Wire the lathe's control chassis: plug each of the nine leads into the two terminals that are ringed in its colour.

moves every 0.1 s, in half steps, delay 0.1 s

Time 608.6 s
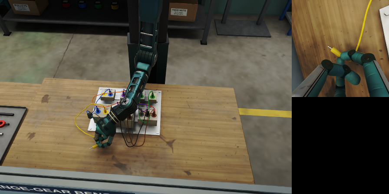C551 R443748379457585469569553549014t500529605i508505647m494504648e501689464

hold
hold
R494502496500504500500
R485504491500510502500
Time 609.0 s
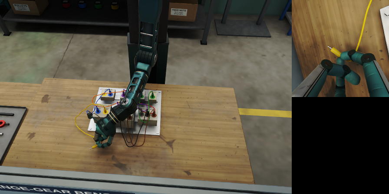C551 R442748378457585470569553549014t500529605i508505647m494504648e501689464

R477510484498522504500
R473516480497528508500
R473518480495526512500
R479520483493518513500
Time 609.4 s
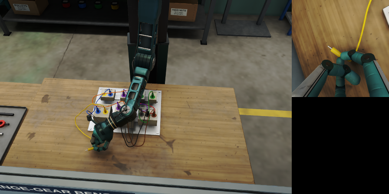C551 R437751375449583475574556537014t500529605i508505647m494504648e499687456

R489518491495508508500
R498516498496502504500
R500510502
hold
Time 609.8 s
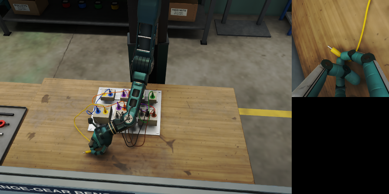C551 R435754374443579476572562531014t500529605i508505647m494504648e497684447

hold
Rt500500501i510506500m491505501
Rt500500499i509505499m491505499
Ri509505499m491505499
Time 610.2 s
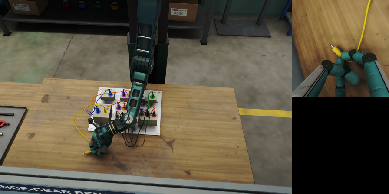C551 R435754374443579475572562531019t500529606i512507647m491505647e497684447

Ri505503503m493504503
Ri500500504m497502505
Rt500500501i497498503m501500504
Ri497499503m502499502
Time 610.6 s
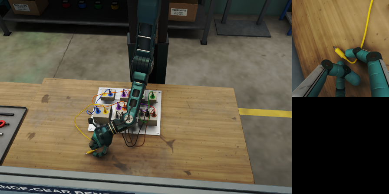C551 R435754374443579475572562531030t500529604i518510650m483510650e497684447

Rt500500502m502499503
Rm503499503
Ri500500501
Rm499500502
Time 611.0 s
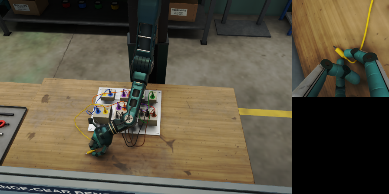C551 R435754374443579475572562531025t500530606i516509652m487508653e497684447

Rm496502500
R500500502m493504498
R506490504m491505499
R514476505500502502500m491505498
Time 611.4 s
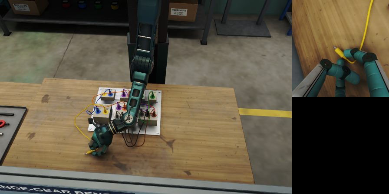C551 R435754374444579475572562531027t500530606i515509652m484509652e497684447

R521466509m499500500
R523464508500500502500m504498501
R515478507m505497501
Rm504498500
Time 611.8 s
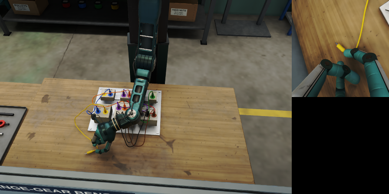C551 R439747375442578476572562531029t500529606i515509652m481511652e500687453

hold
hold
hold
R492510499498500502500
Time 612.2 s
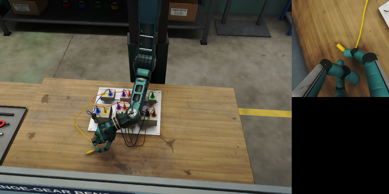C551 R439747376442578476572562531027t500529607i515509652m484509652e500687454

R486520495498500504500
R484526495498502504500
R486528495
R488524497
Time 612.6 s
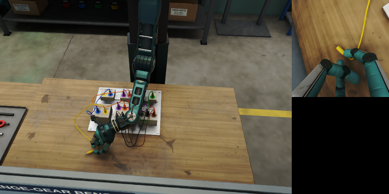C551 R437751375440576475571564529027t500530606i515509652m484509652e499686450

R492520499
R498514500
R500510500m500500501
Ri502501501
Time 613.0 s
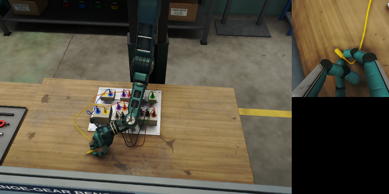C551 R435754374440576475570565529025t500529607i514508652m485509652e497684446

Ri503502502m498501503
Ri504502503
Ri505503503m496503503
Ri506503503m493504503
R500508500i507504503m491505502
